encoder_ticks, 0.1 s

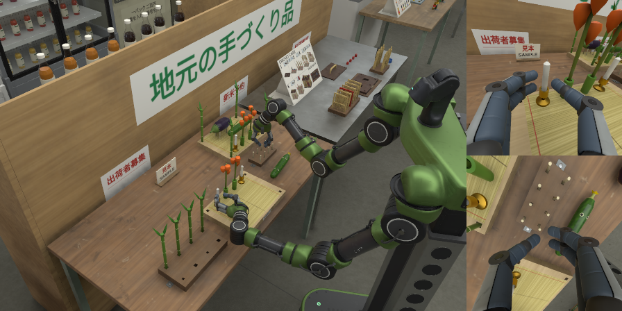R joints 38 28 93 22 -94 137, 539 -554 131, -9 -8 -99, -98 -16 11, 12, tips 0 -15 145, 12 14 146, -12 14 146. L joints -20 23 63 84 -65 4, 676 -168 110, 70 -70 -15, -71 -70 -1, 22, tips 0 20 146, 12 -19 147, -12 -19 147. Torso joints 593. Base. Camera 466 1050 1372, 10 -76 -64, -99 -16 3
2486,2361,3109,2302,981,3611,12,0,-15,145,12,14,146,-12,14,146,1817,2309,2769,3008,1308,2091,22,0,20,146,12,-19,147,-12,-19,147,593,0,0,2048

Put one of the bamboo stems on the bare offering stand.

2486,2362,3108,2302,981,3611,12,0,-15,145,12,15,147,-12,15,147,1871,2222,2907,2997,1289,2130,24,0,21,145,12,-20,147,-12,-20,146,593,0,0,2048
